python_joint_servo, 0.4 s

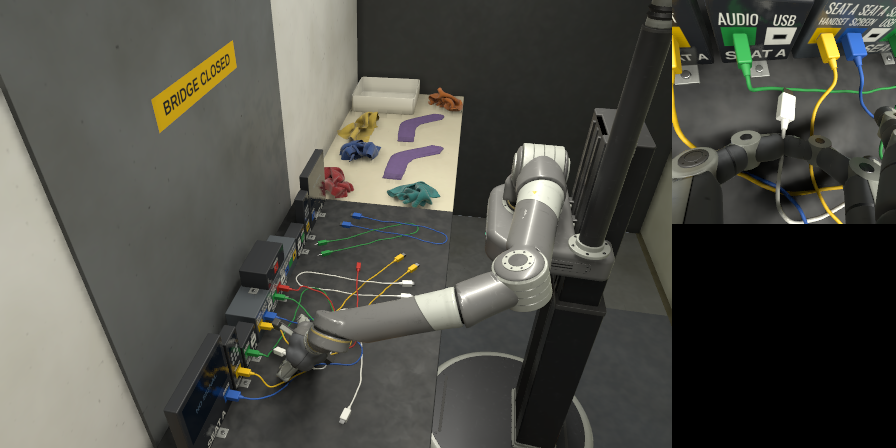R joints -90 94 -73 77 42 57 113, 601 410 24, 51 -32 -80, -23 -95 23, 0, tips 0 -11 158, 30 101 174, 0 7 160, -30 101 174. Torso joints 869. Camera 225 1206 1047, 24 -78 -58, -96 -27 -3
arm.servo_j([-1.563, 1.643, -1.270, 1.352, 0.736, 0.990, 1.971])
arm.gripper.move(0.000)
arm.move_thumb(0.000, -0.011, 0.158)
arm.move_index(0.030, 0.101, 0.174)
arm.move_middle(0.000, 0.007, 0.160)
arm.move_ring(-0.030, 0.101, 0.174)
torso.move(0.869)

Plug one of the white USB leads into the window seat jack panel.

arm.servo_j([-1.607, 1.656, -1.256, 1.384, 0.761, 0.944, 1.977])
arm.gripper.move(0.001)
arm.move_thumb(0.000, -0.003, 0.153)
arm.move_index(0.030, 0.097, 0.176)
arm.move_middle(0.000, -0.006, 0.152)
arm.move_ring(-0.030, 0.095, 0.176)
